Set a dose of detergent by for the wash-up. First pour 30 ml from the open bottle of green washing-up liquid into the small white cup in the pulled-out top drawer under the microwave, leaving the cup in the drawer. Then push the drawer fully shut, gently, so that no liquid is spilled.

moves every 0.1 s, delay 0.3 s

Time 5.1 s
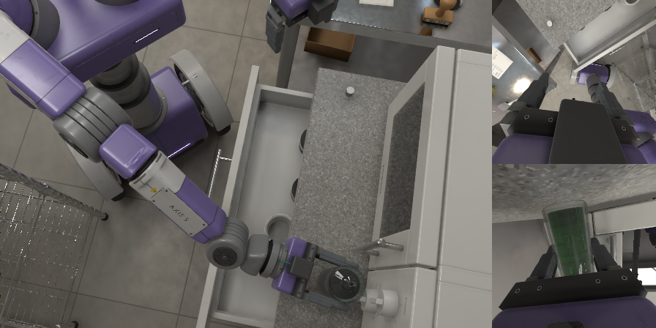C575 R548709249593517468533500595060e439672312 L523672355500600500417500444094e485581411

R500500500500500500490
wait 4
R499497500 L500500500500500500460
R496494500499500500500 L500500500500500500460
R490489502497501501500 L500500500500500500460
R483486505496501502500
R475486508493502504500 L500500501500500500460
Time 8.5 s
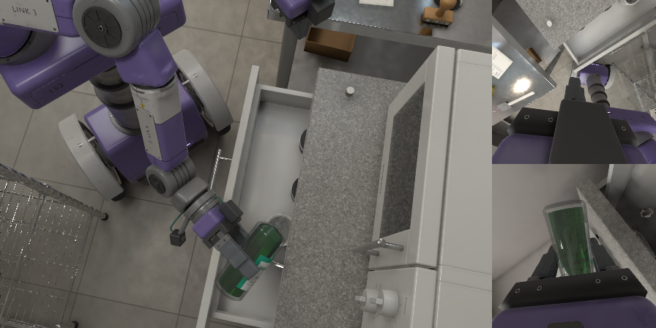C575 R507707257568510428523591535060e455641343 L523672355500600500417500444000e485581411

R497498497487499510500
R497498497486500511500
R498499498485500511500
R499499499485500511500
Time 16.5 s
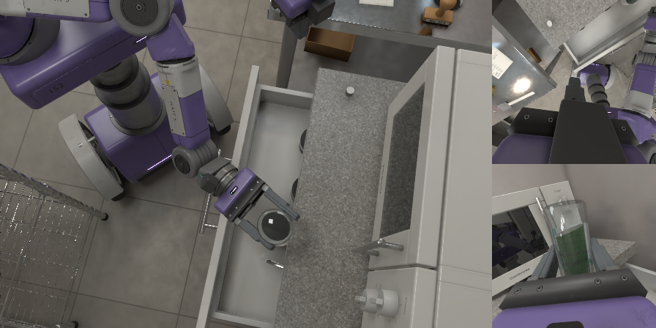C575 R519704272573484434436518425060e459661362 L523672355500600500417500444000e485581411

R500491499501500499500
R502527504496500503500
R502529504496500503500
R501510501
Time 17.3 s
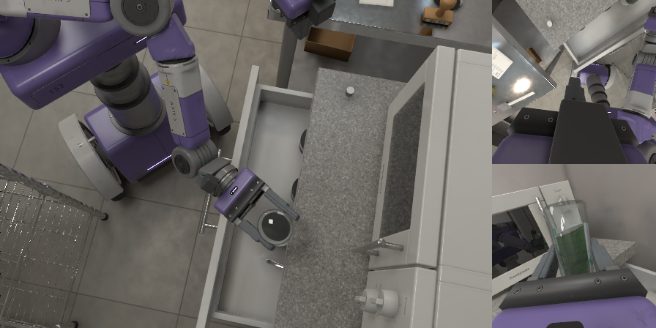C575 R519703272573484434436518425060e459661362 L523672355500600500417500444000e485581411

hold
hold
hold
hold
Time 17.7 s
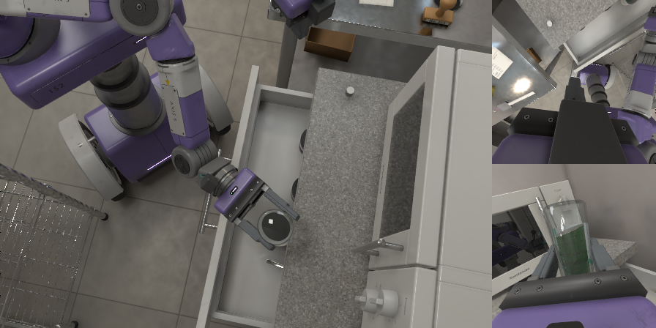C575 R519704272573484434436518425060e459661362 L523672355500600500417500444000e485581411

hold
hold
hold
R498477497503500497500
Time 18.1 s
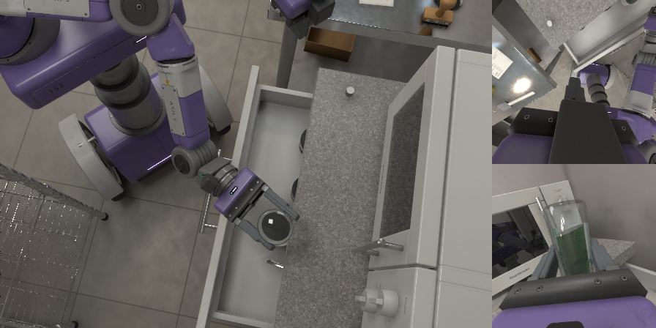C575 R519704272573484434436518425060e459661362 L523672355500600500417500444000e485581411

R497463495505500496500
R500489499501500499500
R502527504496500503500
R502530504496500503500
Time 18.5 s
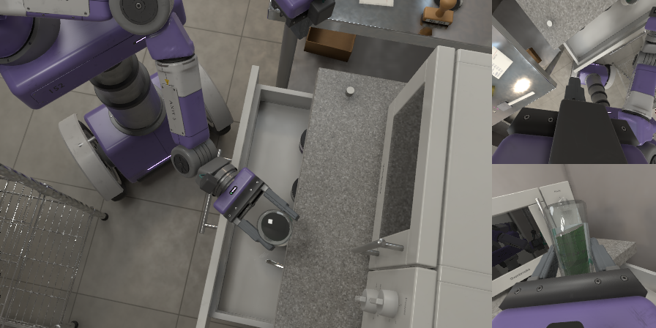C575 R518697271573484434437522425060e459654363 L523672355500600500417500444000e485581411

hold
hold
hold
hold
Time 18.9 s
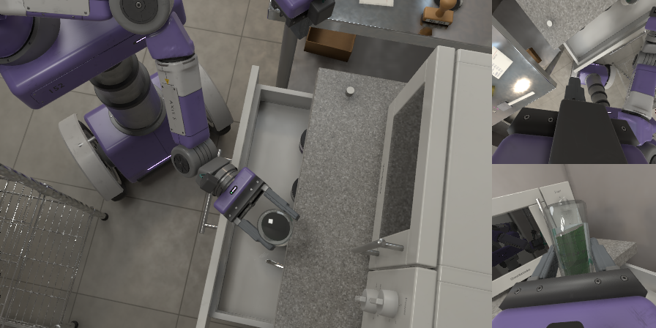C575 R519704272573484434436518425060e459661362 L524672355500600500417500444000e485581411

hold
hold
R500499500
hold
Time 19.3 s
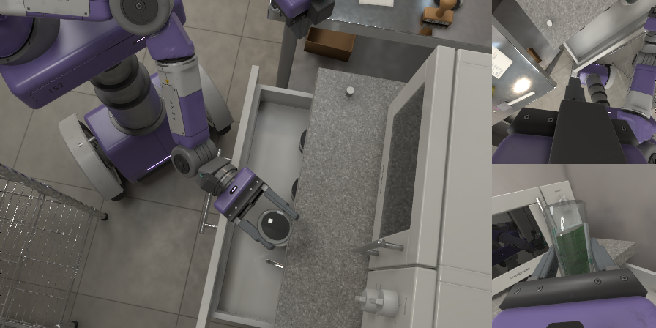C575 R519704272574484434436518425060e459661363 L523672355500600500417500444000e485581411

hold
hold
R499496500500500499500
R498477497503500497500
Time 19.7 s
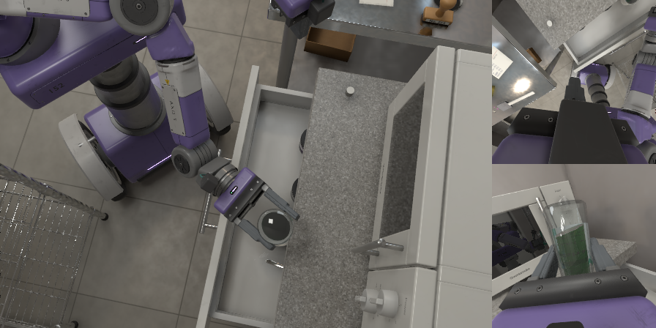C575 R519703272574484434436518425060e459661362 L523672355500600500417500444000e485581411

R497464496505500496500
R500491499501500499500
R502527503496500503500
R502530503496500503500
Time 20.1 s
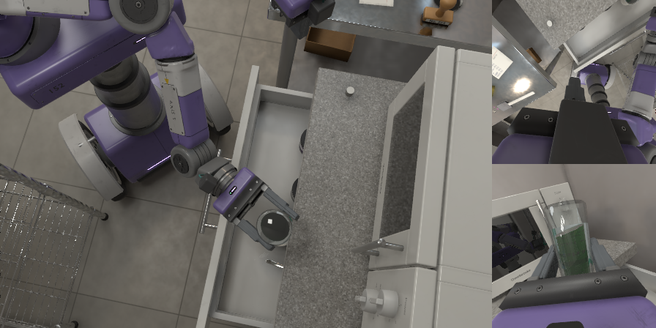C575 R518697271573484434437522425060e459654363 L523672355500600500417500444000e485581411

hold
R500499501
hold
hold
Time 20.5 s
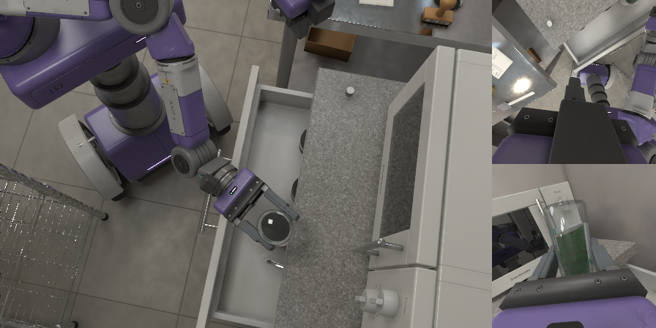C575 R519704272573484434437518425060e458661362 L524672355500600500417500444000e485581411

hold
hold
R500499501
hold
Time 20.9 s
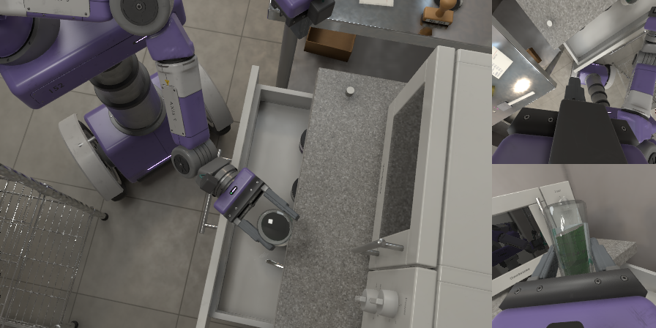C575 R519704272574484434437518425060e458661362 L523672355500600500417500444000e485581411

hold
hold
R499496499
R498478497503500498500
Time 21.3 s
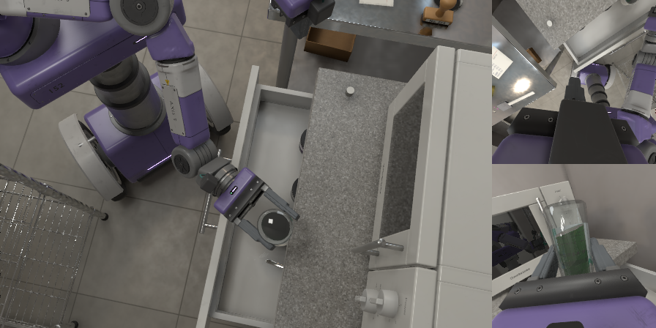C575 R519703272574484434437518425060e458661363 L523672355500600500417500444000e485581411

R497464496505500496500
R500491499501500499500
R502527503496500503500
R502530503496500503500
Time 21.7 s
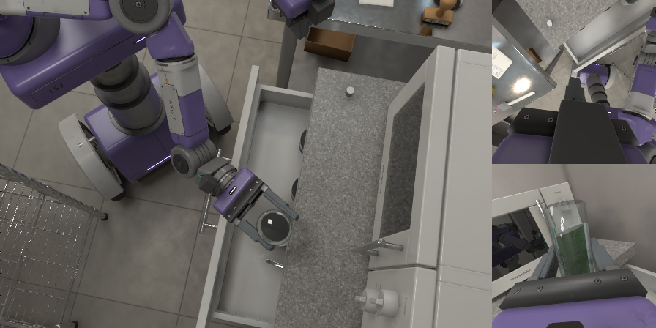C575 R518697271573484434437522425060e459654364 L523672355500600500417500444000e485581411

hold
R500499501
hold
hold
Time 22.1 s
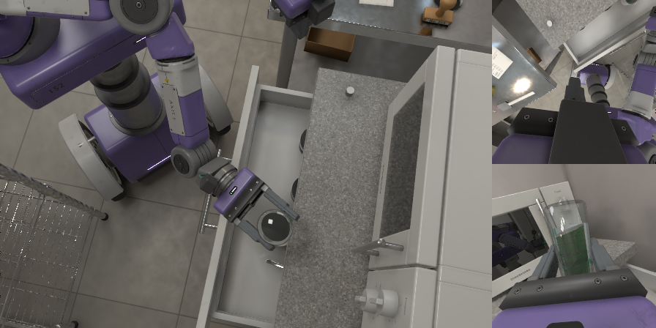C575 R519704272574484434437518425060e458662363 L524672355500600500417500444000e485581411

hold
hold
hold
hold
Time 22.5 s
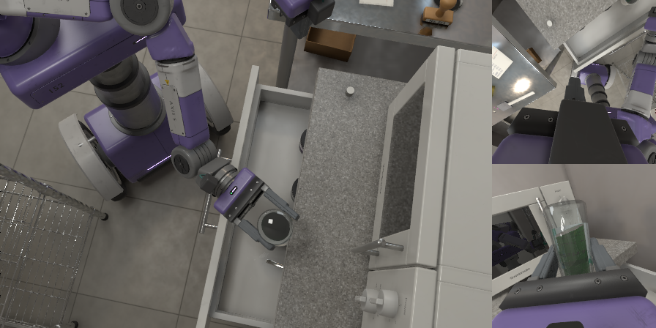C575 R519704272574484434437518425060e458661363 L523672355500600500417500444000e485581411

hold
hold
hold
hold
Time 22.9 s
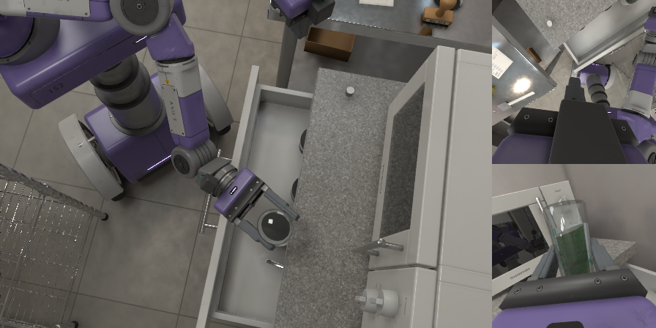C575 R519703272574484434437518425060e458661363 L523672355500600500417500444000e485581411

R496478495506500495500e501476498
R493463491510500492500 Le500499500
R499489498502500498500
R504529507492501506500
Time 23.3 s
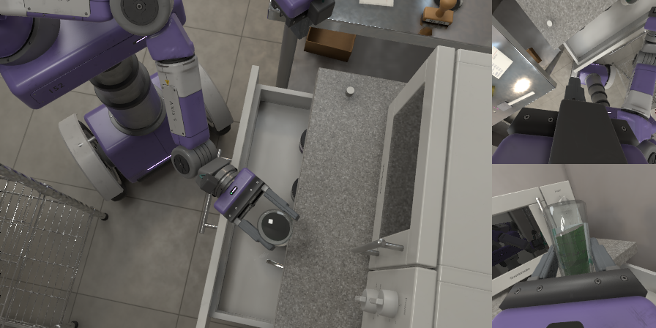C575 R518703272574484434437519425060e459658362 L523672355500600500417500444000e485581411

R505527507492501505500
R502510503497500502500
hold
hold
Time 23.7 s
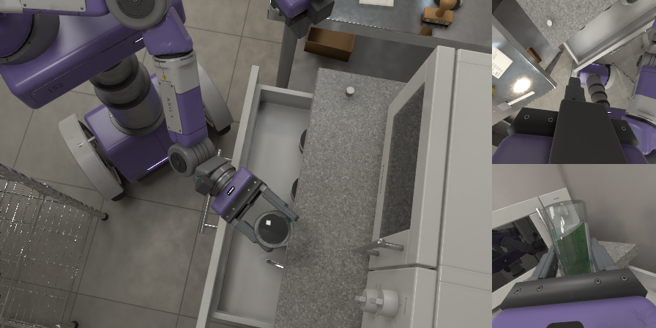C575 R518703272573484434436519425060e459661362 L523672355500600500417500444000e485581411

hold
hold
hold
R500499500
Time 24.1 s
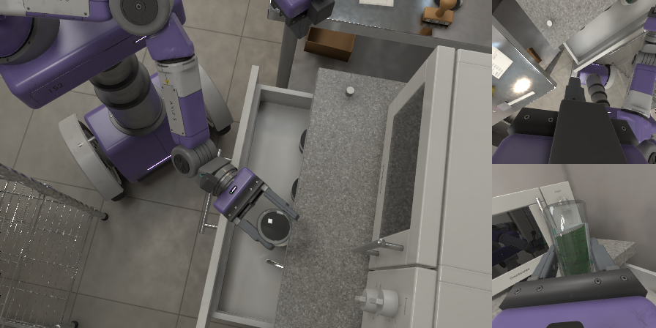C575 R519703272573484434436518425060e458661362 L523672355500600500417500444000e485581411

hold
hold
hold
R499496499501500499500
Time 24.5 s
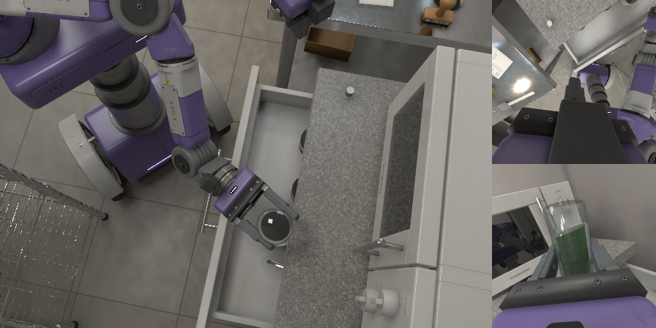C575 R519703272573484434436518425060e458661362 L523672355500600500417500444000e485581411

R496478495506500495500
R494465492510500493500
R499491498502500499500
R505526506492500506500
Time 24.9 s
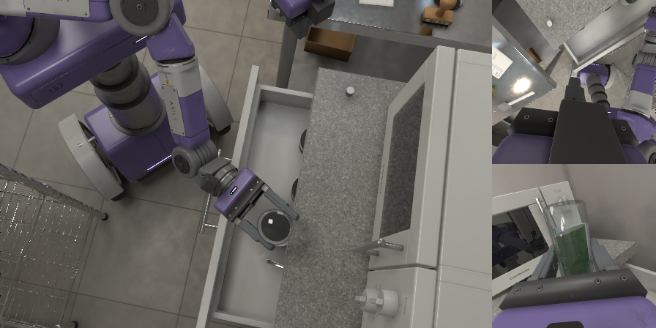C575 R518702272573484434437520425060e459658362 L523672355500600500417500444000e485581411

R505529507492500505500
R502511503497500502500
hold
hold
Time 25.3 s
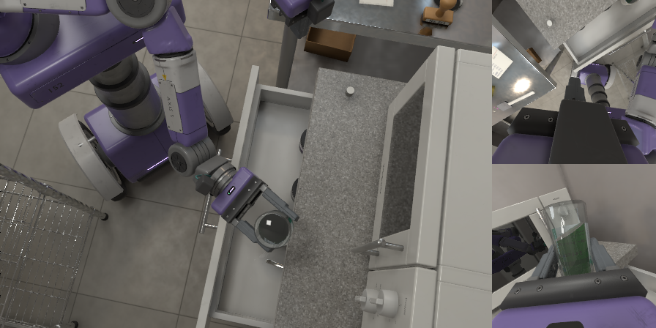C575 R519703272573484434437519425060e458661363 L523672355500600500417500444000e485581411

hold
hold
hold
hold
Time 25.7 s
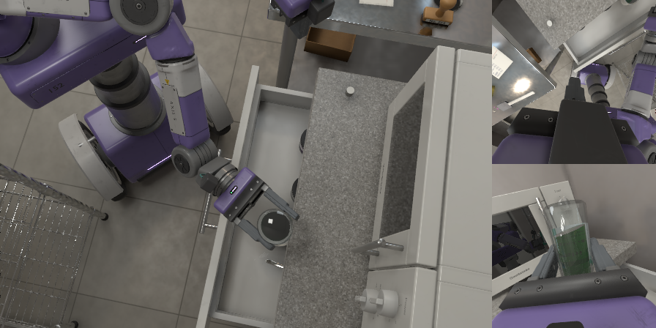C575 R519704272573484434436518425060e458661363 L523672355500600500417500444000e485581411

hold
hold
hold
R499495499501500499500
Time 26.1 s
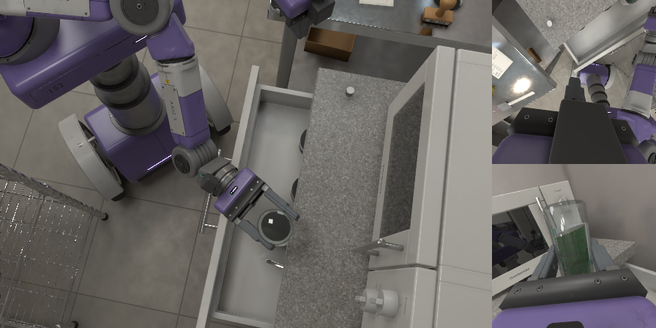C575 R519704272573484434436518425060e458661363 L523672355500600500417500444000e485581411

R496477494506500495500
R493465491509500492500
R498492499502500498500
R505527507492500506500e499520496
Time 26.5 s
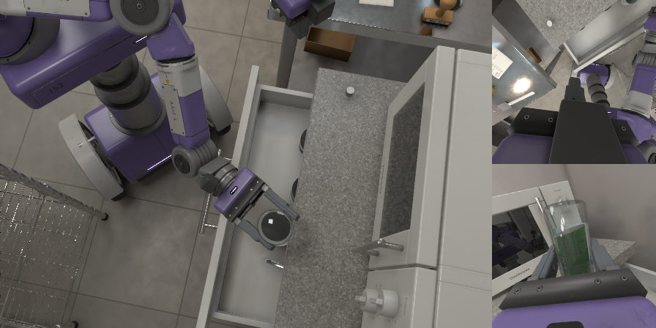C575 R518702272573484434437520425060e459658363 L523672355500600500417500444000e485581411

R506529507492500506500e499521495
Re500508496
hold
hold
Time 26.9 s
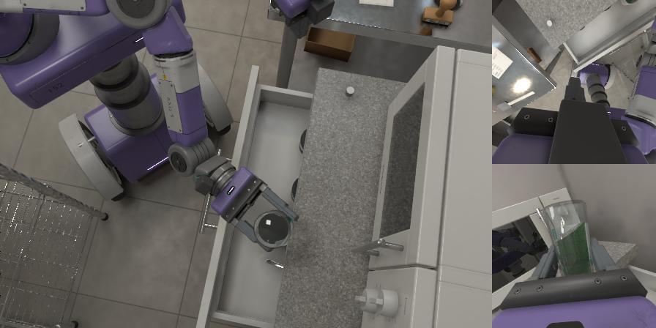C575 R518703272573484434436519425060e459660361 L523672355500600500417500444000e485581411

R500500500
hold
hold
hold
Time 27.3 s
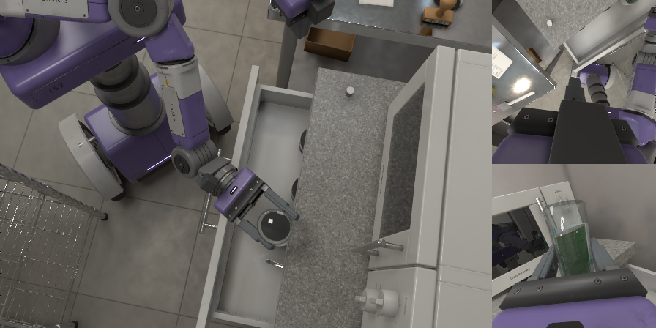C575 R519703272573484434437518425060e459660361 L523672355500600500417500444000e485581411

hold
R500499500
hold
hold
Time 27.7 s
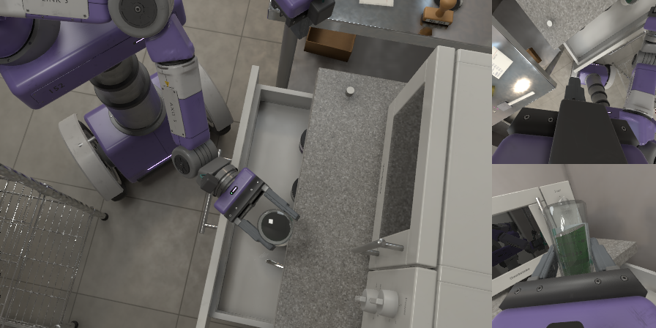C575 R519704272573484434437518425060e459660361 L523672355500600500417500444000e485581411

hold
hold
hold
hold
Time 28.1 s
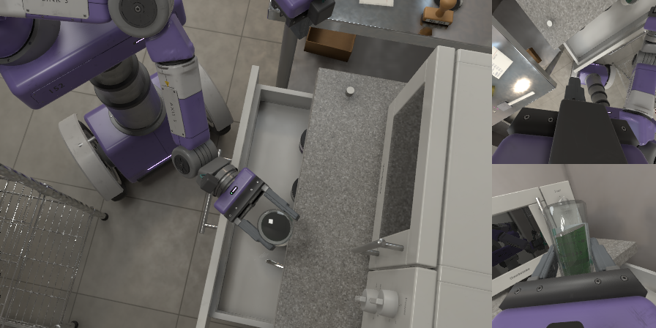C575 R519703272573484434437518425060e459660361 L523672355500600500417500444000e485581411

hold
hold
hold
hold
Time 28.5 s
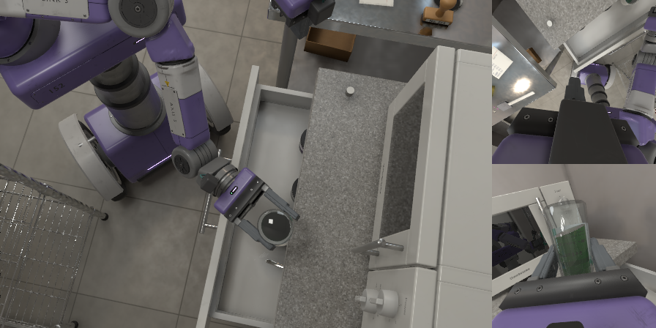C575 R519703272573484434437518425060e459660361 L523672355500600500417500444000e485581411

hold
hold
hold
hold
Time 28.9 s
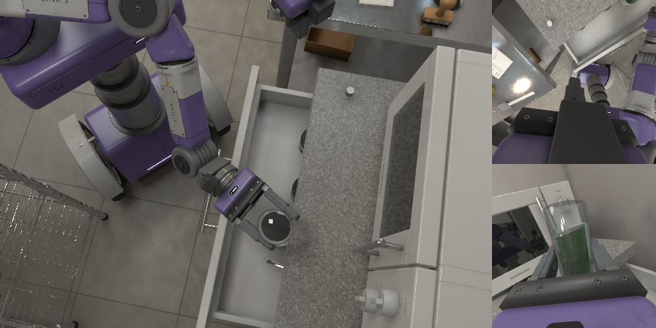C575 R519703272573484434437518425060e459660361 L523672355500600500417500444000e485581411

R496499494506500495500
R493499491510500492500
R498499498502500498500
R505499507492500506500
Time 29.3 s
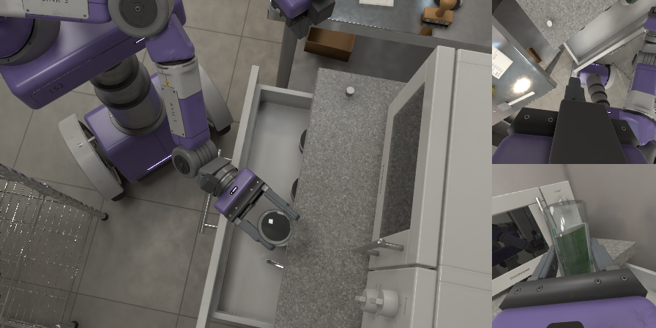C575 R519704272573484434437519425060e459659360 L523672355500600500417500444000e485581411

R506499508492500506500
hold
hold
R499500499501500499500
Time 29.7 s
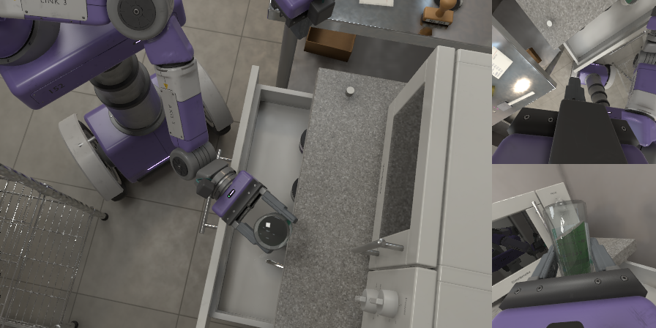C575 R519703272573484434437519425060e459660361 L523672355500600500417500444000e485581411

R495500495506500495500
R493499491510500493500
R498499497502500499500
R506499507492500506500
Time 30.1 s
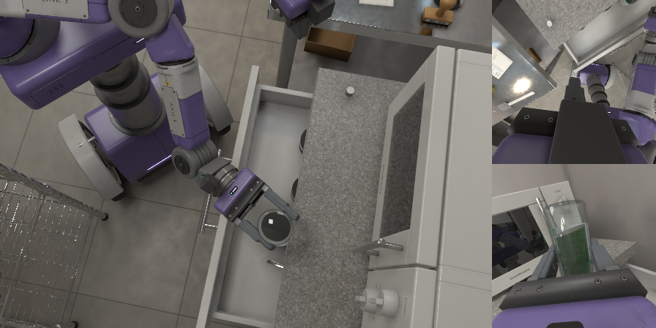C575 R519704272573484434437520425060e459659360 L523672355500600500417500444000e485581411

R506499509492500505500
R503499504497500502500
hold
R499499498501500499500
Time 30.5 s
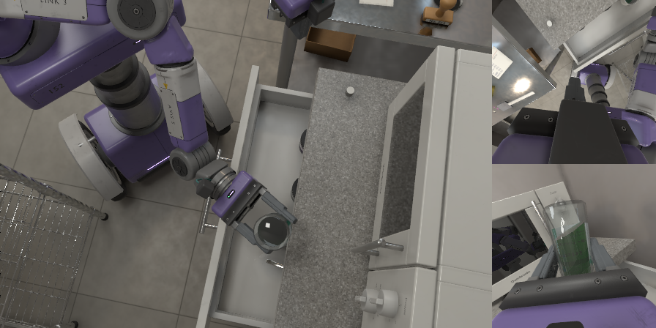C575 R519703272573484434437519425060e459660361 L523672355500600500417500444000e485581411

R495499494506500495500
R493499491510500492500
R498499498502500498500
R506499507492500506500
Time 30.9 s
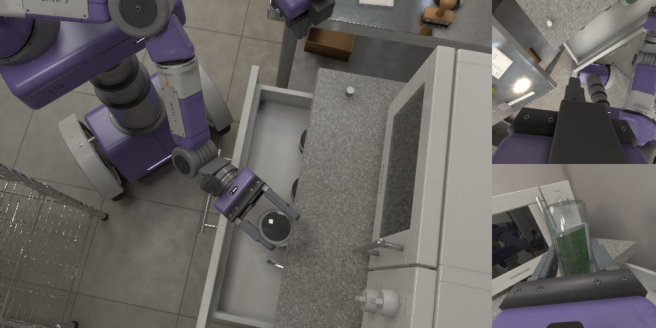C575 R518703271573484433437523426060e459659360 L523672355500600500417500444000e485581411

R506500508492500506500
R503499504
hold
R499499499501500499500
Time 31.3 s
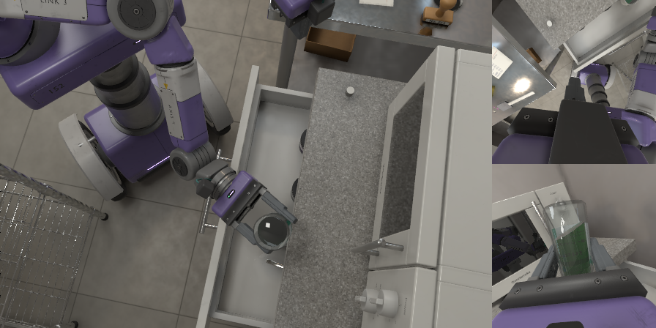C575 R519703272573484434437519425060e459660361 L523672355500600500417500444000e485581411

R495499494506500495500
R493500491509500493500
R498500498502500499500
R505499507493500506500
